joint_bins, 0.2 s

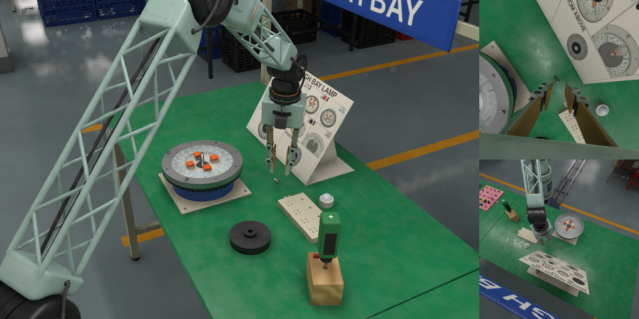R joints 59 45 86 3 47 -22, 496 -753 75, 5 -1 -100, -62 -78 -2, 34. Torso joints 34. Camera -592 -102 913, 76 -36 -54, -43 -90 -1

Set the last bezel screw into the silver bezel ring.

127 131 127 123 129 76 49 128
